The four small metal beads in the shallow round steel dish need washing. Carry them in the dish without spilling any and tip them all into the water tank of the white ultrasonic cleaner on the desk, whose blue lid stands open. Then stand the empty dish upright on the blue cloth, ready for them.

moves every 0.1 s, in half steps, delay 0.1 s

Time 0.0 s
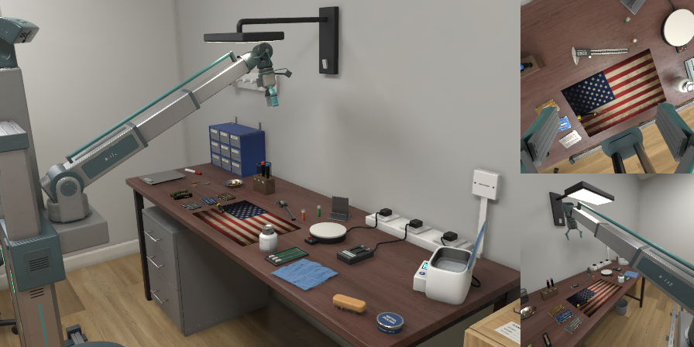C516 R512580771517598490519486403096e483535766

hold
R496506505502502499500
R488516514506504498500
R476536531515508496500
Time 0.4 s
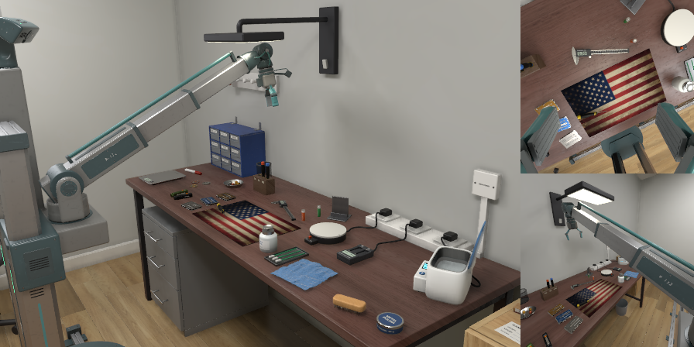C516 R512580771517598490519487403096e483535766

R463558548524514492500
R453576561530518490500
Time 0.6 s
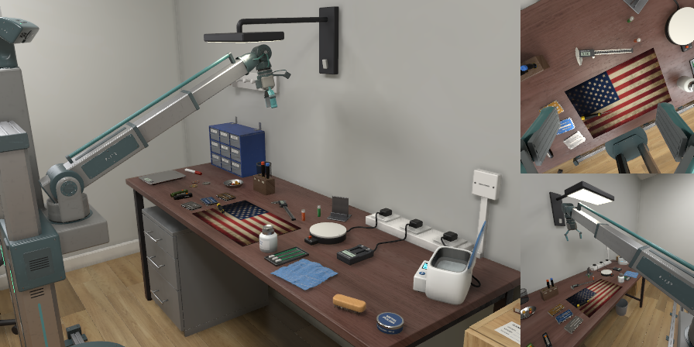C516 R510584774518598494516491402096e479540766

R446586568533520490495
R444588572533520490500
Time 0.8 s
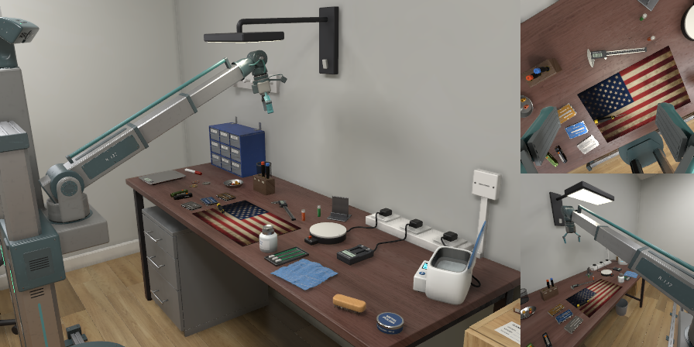C516 R507589778520598500512498401096e476543767

R443588573533518490494
R443590573533516490500
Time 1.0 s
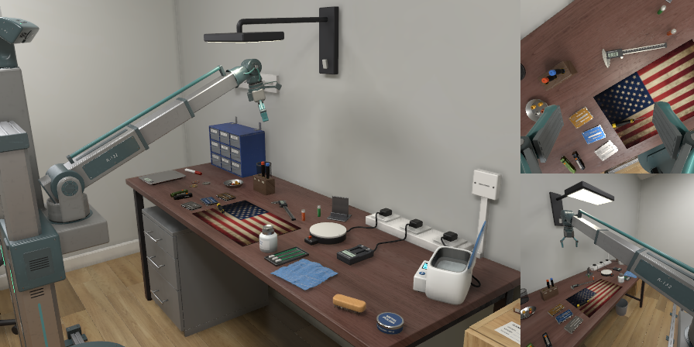C516 R500598786524597510504509401090e466555768

R443590573530514490492
R443590573528514491500
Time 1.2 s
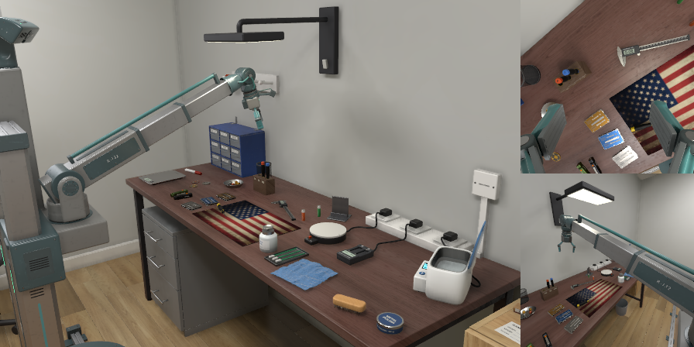C516 R495606793528594518500519402085e459564770

R443590573525512493489
R442590572524510495500
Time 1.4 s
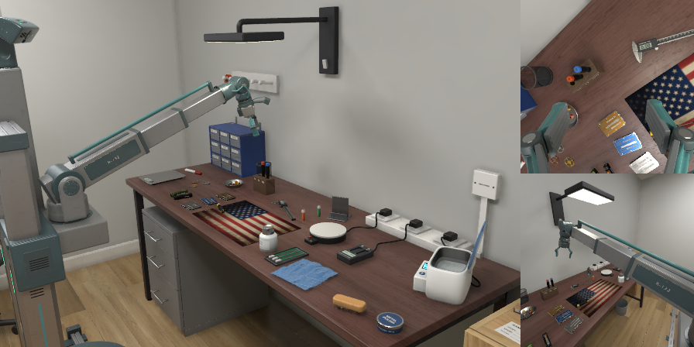C516 R492612798530592523497525403079e455568771

R443588571524508495486
R442588572521506494500
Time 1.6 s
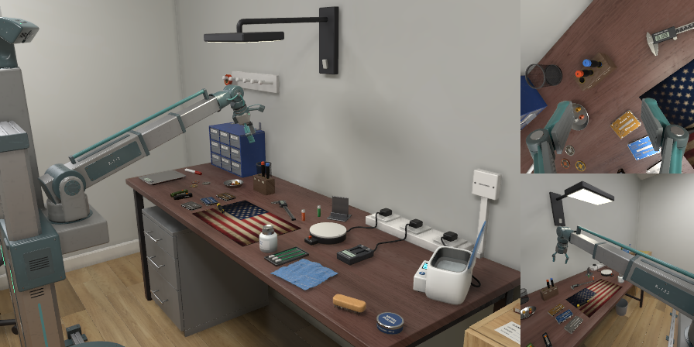C516 R487620804533590528494532405071e449576773

R443588573519504496482
R443590573518504497500
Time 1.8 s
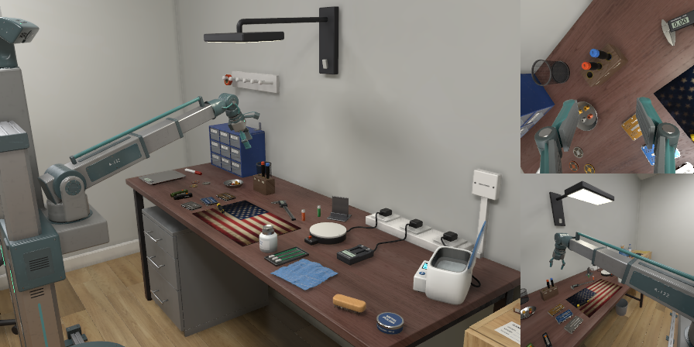C516 R482628810535587534493538408060e443585776

R442590572516502498478
R442590569515500496500
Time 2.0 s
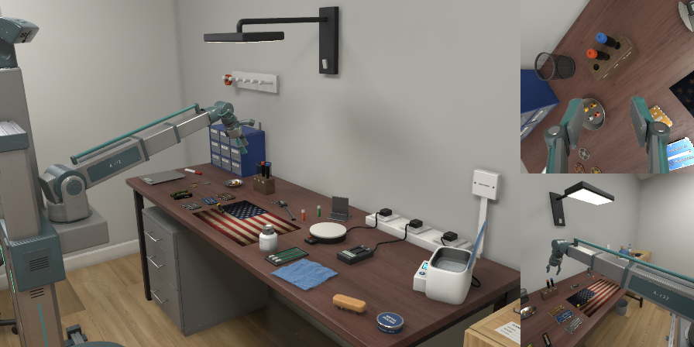C516 R477636817537585538492543410048e438593779

R442590572513498498477
R443588571512498499500
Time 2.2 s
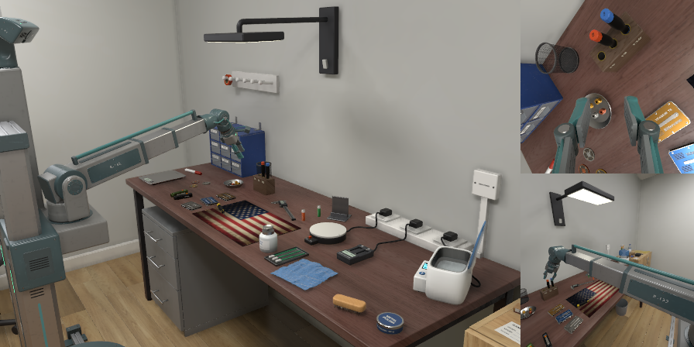C516 R472644823537583541492547412033e433601782

R446584568509496498487
R452570556507496500500
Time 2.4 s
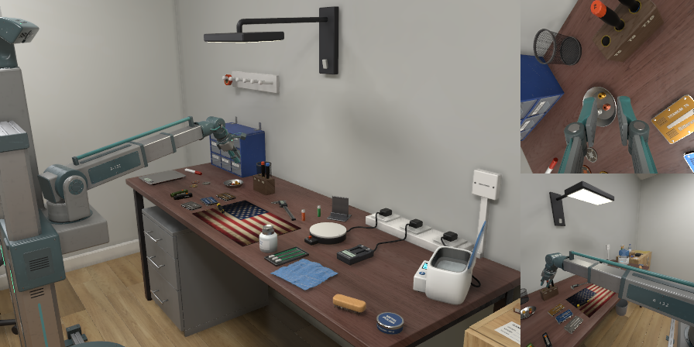C516 R467652829538581545493551414019e428609786

R466552541504496499500
R478532524
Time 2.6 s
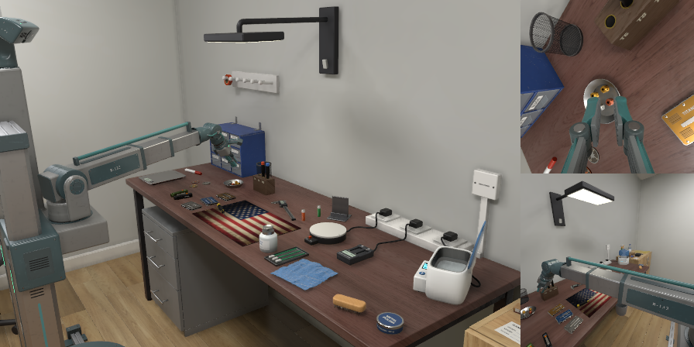C516 R462659835538580547494552415014e424615790

R491516512
hold
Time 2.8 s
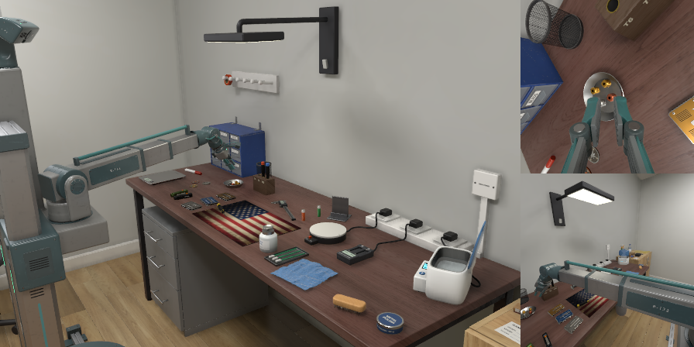C516 R460662838537579548495553416014e422618791

hold
hold
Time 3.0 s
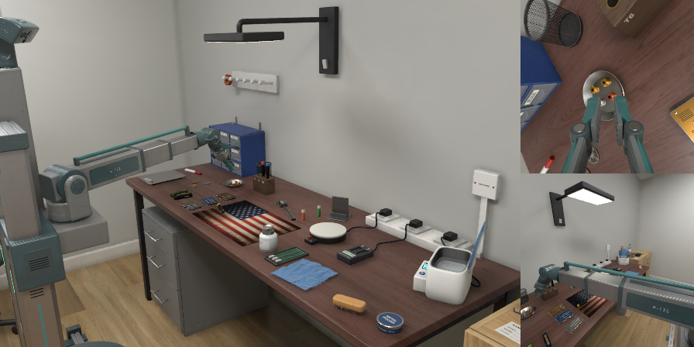C516 R460663838537579548495553416014e422619792

R498510501
R498526507
R494552512
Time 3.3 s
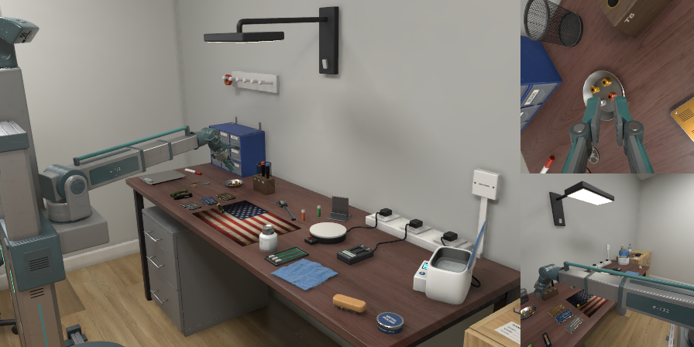C516 R460663838537579548495553416014e422619792

R493572518
R491584522
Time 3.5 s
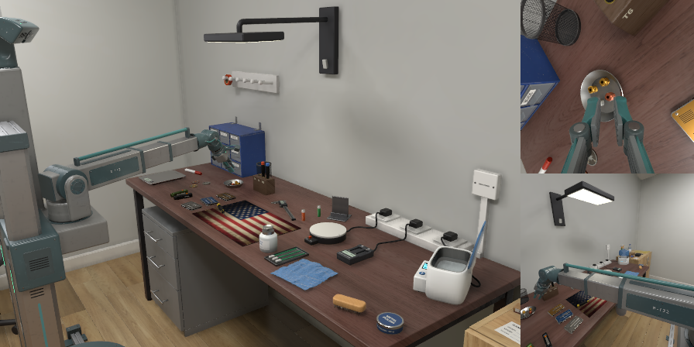C516 R459666839537579548495553416014e422622793

R493582520
R494566515
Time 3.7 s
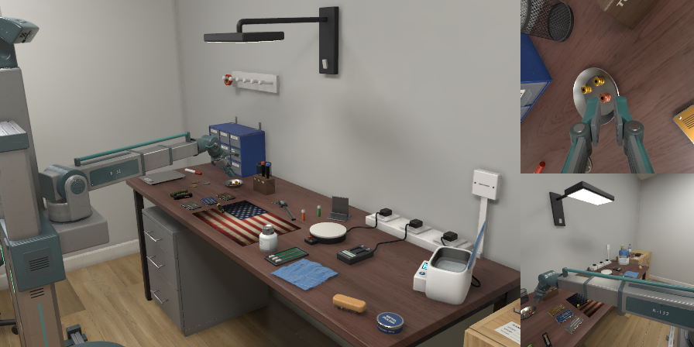C516 R459674841537579548495553416014e421628794

R496546511
R496524505
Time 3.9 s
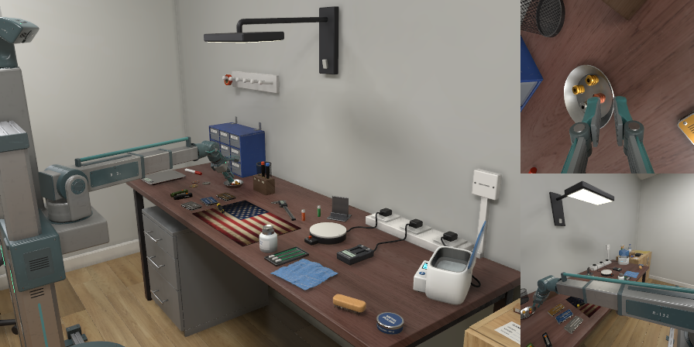C516 R458680843537579548495553416014e421634796

hold
R500502500
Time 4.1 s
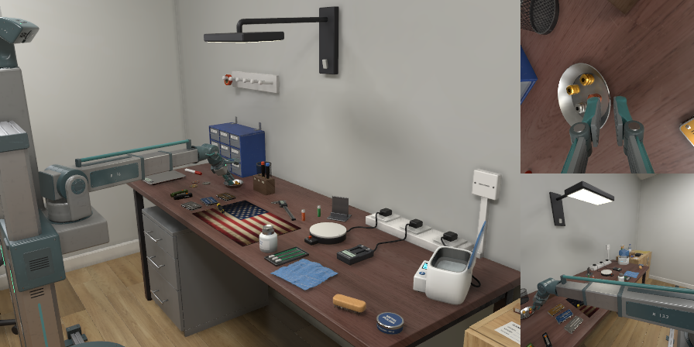C516 R458683843537579548495553416014e421637797

hold
hold
R500510507
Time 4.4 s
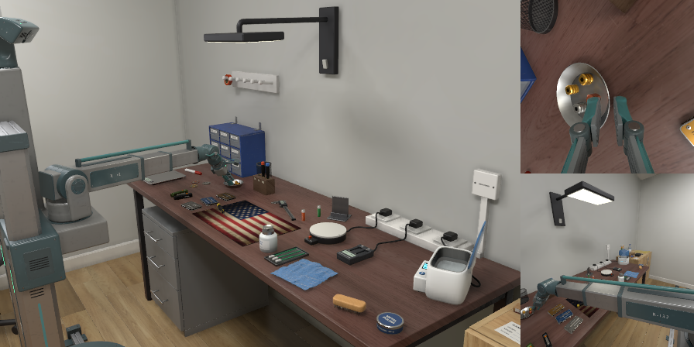C516 R458683843537579548495553416014e421637797

R501520512
R500528517
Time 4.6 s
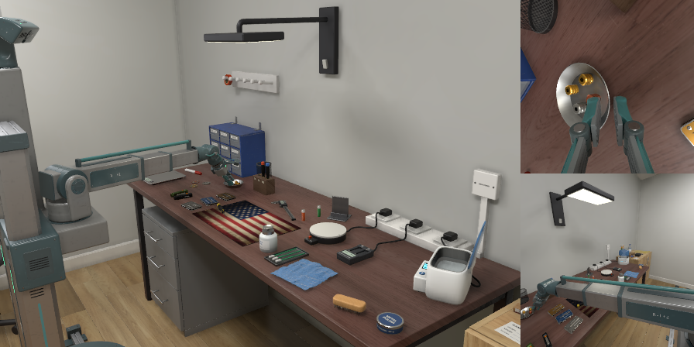C516 R458684844537579548495553416014e421637797

R500528517
R501520514
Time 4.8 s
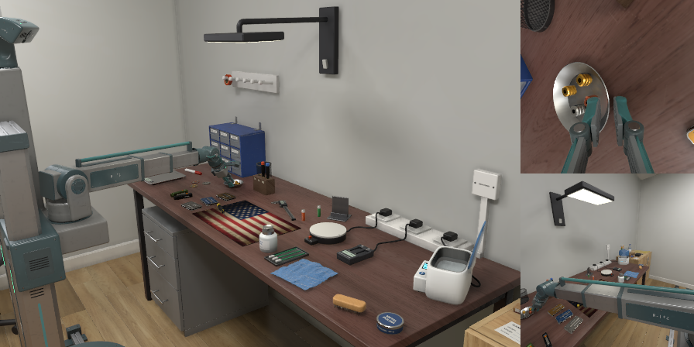C516 R458687845537579548495553416014e421639798

R500514510
R501508504
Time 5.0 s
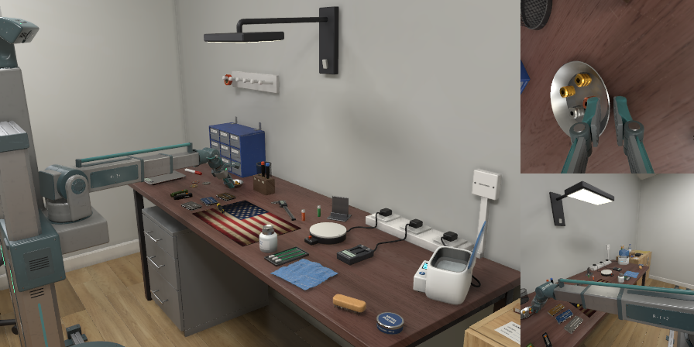C516 R458689847537579548495553416014e421642800

hold
hold
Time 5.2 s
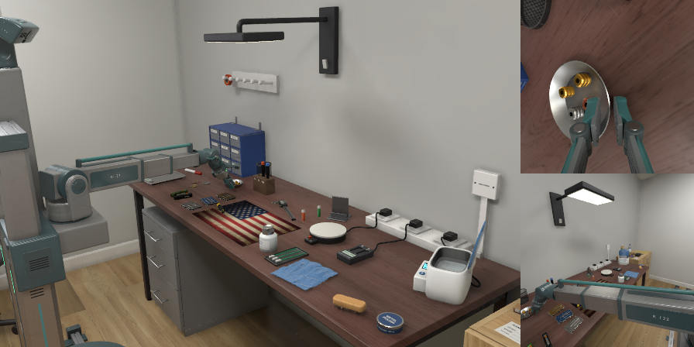C516 R458689847537579548495553416014e421642800

R500500500500500500486
hold
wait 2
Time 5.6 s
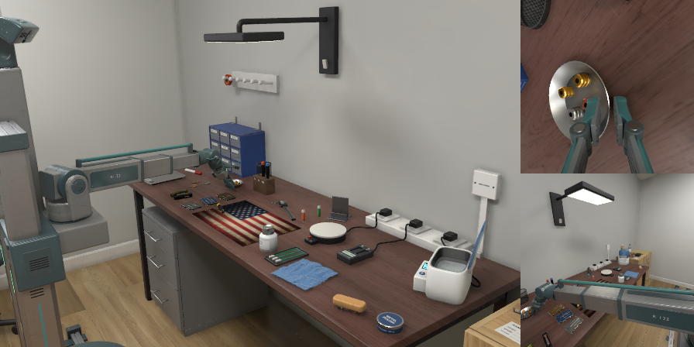C516 R458689847537579548495553416014e421642800

hold
hold
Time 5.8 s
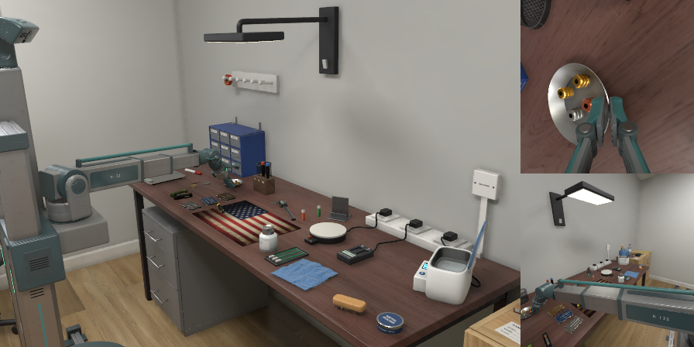C516 R458689847537579548495553416005e421642800

hold
hold
R499490498
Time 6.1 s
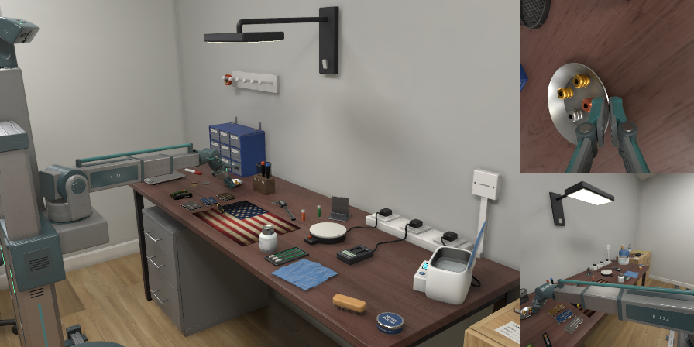C516 R458689847537580548495553415005e421642800

R498478494
R498458481502502499500
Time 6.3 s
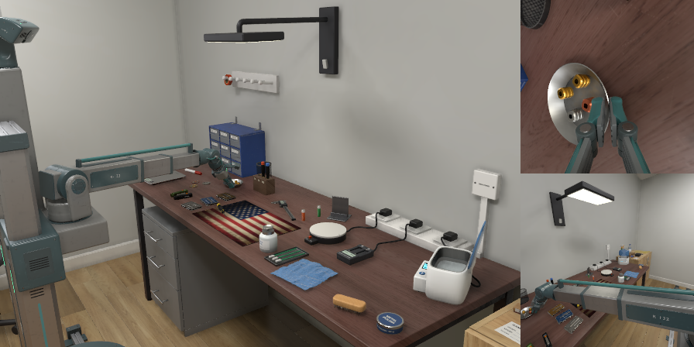C516 R458689847537580548495553415005e421642800

R501442464503506500500
R508432441503510500500
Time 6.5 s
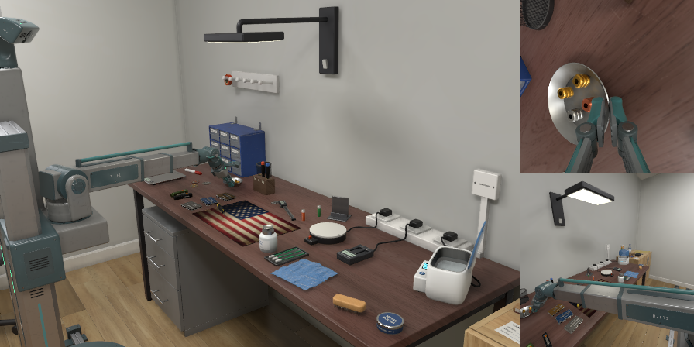C516 R458686846537580548495553415005e421639799

R514430422500512500500
R520432404500514500500
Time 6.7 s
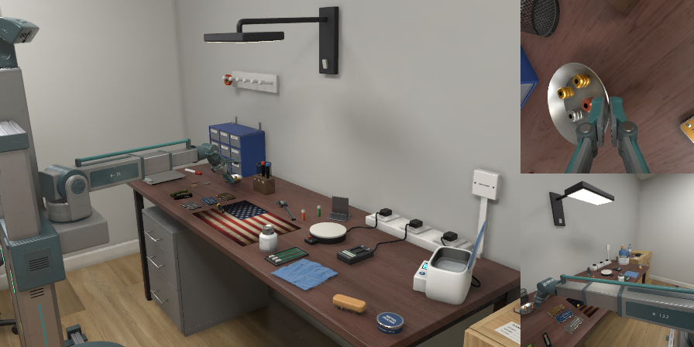C516 R458679840539579547492554416005e420632792

R526436395500518500500
R532444386500520500500
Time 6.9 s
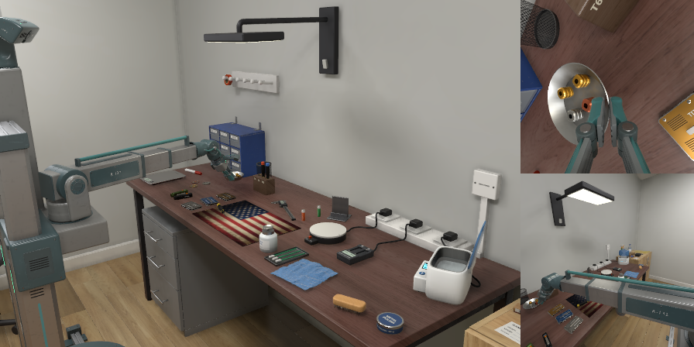C516 R460675834540579546489553416005e420629789

R536452382500520500500
R541458379500518500500
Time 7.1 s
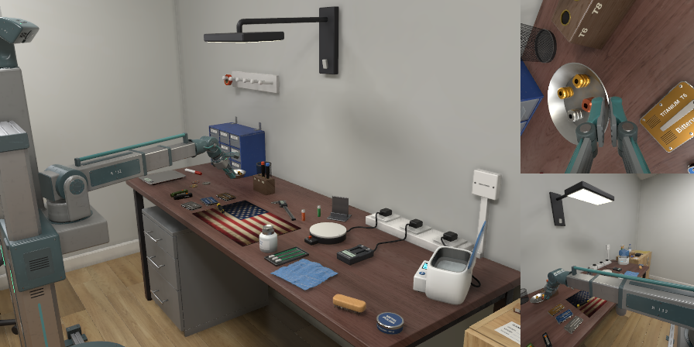C516 R462669824543579543484554417005e421625781

R543464377502518499500
R547472377500520497500
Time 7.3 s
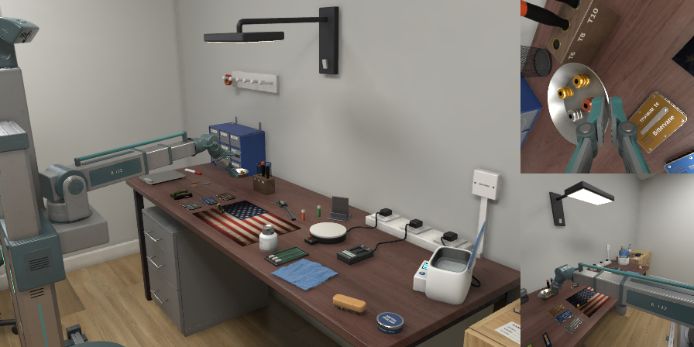C516 R466666814545580541480554418005e422621773

R550476377499520498500
R553482377500520500500
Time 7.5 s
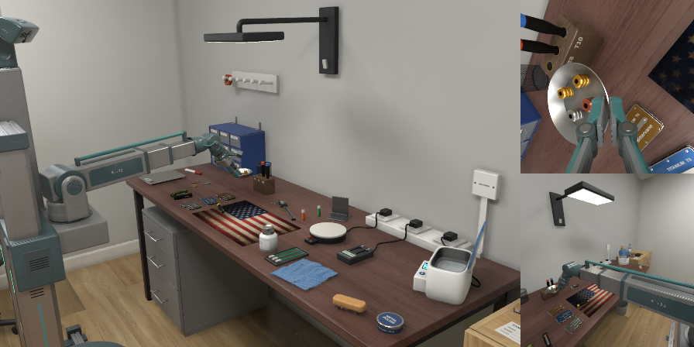C516 R469663803547579539475554420005e424619764

R553484377500518500500
R553488377500518500500
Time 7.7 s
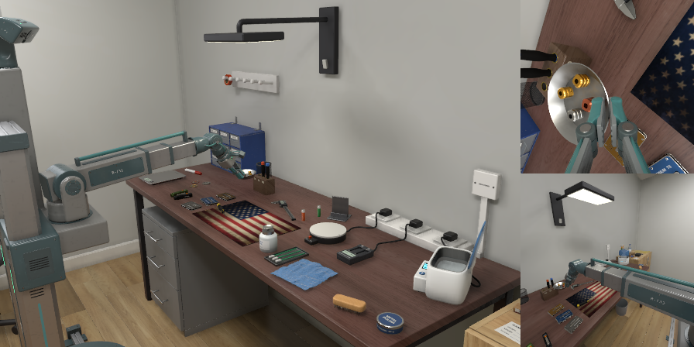C516 R474661792550579535470554421005e426618756

R555488378500518500500
R555490378500518500500
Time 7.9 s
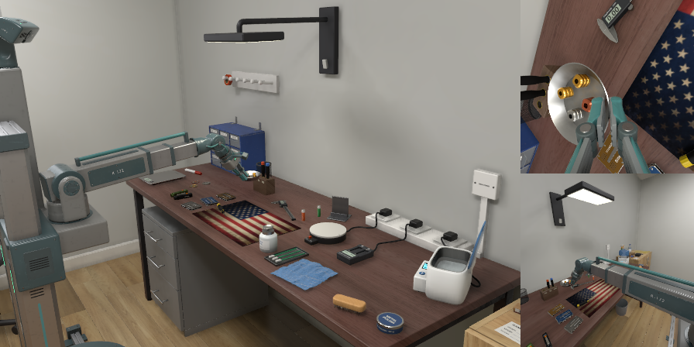C516 R480660778552579532465554423005e431616744

R555492378499518498500
R555492378499518498500
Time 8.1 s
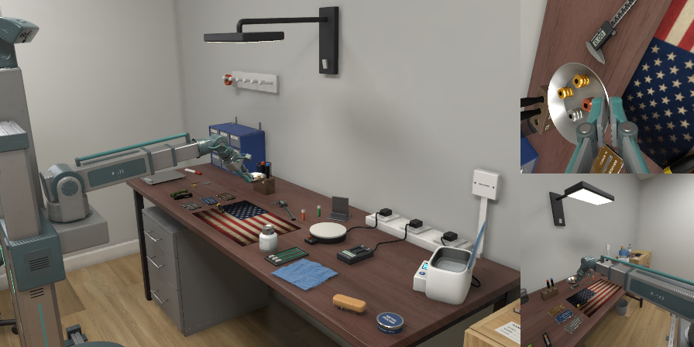C516 R484659770553580530462554425005e432616740

R555492378499518498500
R557492377500518500500
